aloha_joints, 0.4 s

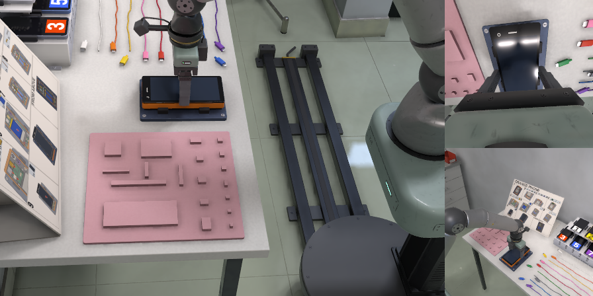R joints 17 31 5 99 -4 50 -9, 554 -114 39, 0 0 -100, -1 -100 0, 84. Torso joints 415. Camera 645 898 918, -13 -68 -72, -99 10 8
[0.290, 0.543, 0.094, 1.734, -0.064, 0.869, -0.161, 0.76, 0.415]

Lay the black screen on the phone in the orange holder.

[0.289, 0.541, 0.093, 1.741, -0.066, 0.856, -0.159, 0.82, 0.415]
